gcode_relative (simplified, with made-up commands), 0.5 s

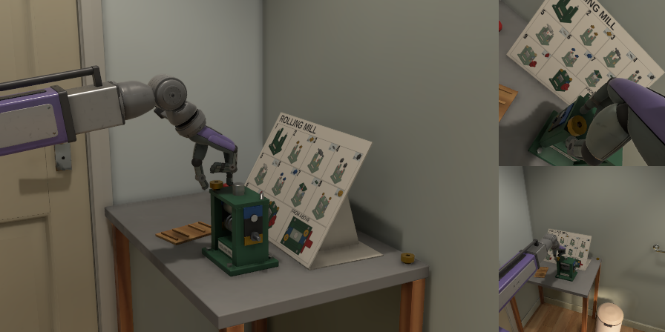R 711 57 167, 0 0 -100, 100 9 0, 21, tips 15 21 122, 15 78 123, 6 36 87, -9 32 78, -18 32 71. Base. Camera 265 -1266 555, 36 90 -25, 93 -37 -1

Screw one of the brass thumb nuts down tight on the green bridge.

G91 G1 X-6.8 Y-1.3 Z-0.1 A0.0 B0.0 C0.0 S19.5
M100 (index) 0.3 -2.7 0.1
